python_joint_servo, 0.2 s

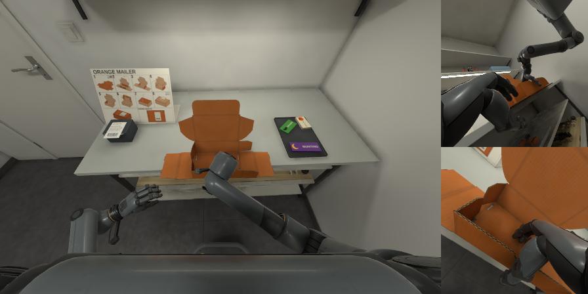R joints 11 14 -53 109 -10 -87 56, 454 3 843, -8 0 -100, 100 1 -8, 80, tips 17 -1 123, 28 95 124, 6 95 124, -17 95 121. L joints -20 12 28 89 118 -96 -101, 340 275 810, 44 -76 -48, -25 41 -88, 47, tips 17 -15 124, 26 -78 124, 6 -79 125, -15 -79 121. Torso joints 697. Base. Head 0 52. Camera 122 0 1445, 62 0 -79, 0 -100 0
right.servo_j([0.186, 0.238, -0.918, 1.910, -0.181, -1.513, 0.985])
right.gripper.move(0.080)
right.move_thumb(0.017, -0.001, 0.123)
right.move_index(0.028, 0.095, 0.124)
right.move_middle(0.006, 0.095, 0.124)
right.move_ring(-0.017, 0.095, 0.121)
left.servo_j([-0.356, 0.206, 0.489, 1.556, 2.056, -1.668, -1.763])
left.gripper.move(0.047)
left.move_thumb(0.017, -0.015, 0.124)
left.move_index(0.026, -0.078, 0.124)
left.move_middle(0.006, -0.079, 0.125)
left.move_ring(-0.015, -0.079, 0.121)
torso.move(0.697)
base.move(0.000, 0.000, 0.000)
head.move(-0.001, 0.908)

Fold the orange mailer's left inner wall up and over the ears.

right.servo_j([0.186, 0.231, -0.906, 1.886, -0.130, -1.517, 0.968])
right.gripper.move(0.076)
right.move_thumb(0.017, -0.001, 0.124)
right.move_middle(0.006, 0.089, 0.127)
left.servo_j([-0.235, 0.218, 0.493, 1.275, 2.030, -1.729, -1.913])
left.gripper.move(0.050)
left.move_thumb(0.017, -0.014, 0.124)
left.move_index(0.026, -0.080, 0.124)
left.move_ring(-0.015, -0.080, 0.121)
head.move(-0.002, 0.907)
